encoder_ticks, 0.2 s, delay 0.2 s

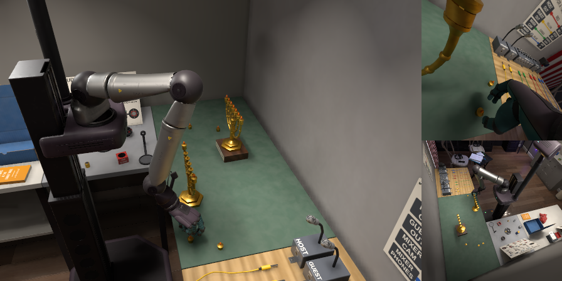R joints 34 79 -16 115 -21 -54 17, 329 -260 69, 0 0 -100, 86 -50 0, 36, tips 15 21 125, 23 73 125, 6 72 126, -10 40 66, -21 39 60. Torso joints 884. Base. Camera 205 -1037 1024, 20 79 -58, 97 -24 0
2434,2952,1865,3355,1814,1431,2240,36,15,21,125,23,73,125,6,72,126,-10,40,66,-21,39,60,884,0,0,2048

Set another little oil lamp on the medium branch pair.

2435,3033,1877,3290,1844,1417,2223,36,15,21,125,24,73,125,6,72,126,-10,40,66,-21,39,60,884,0,0,2048
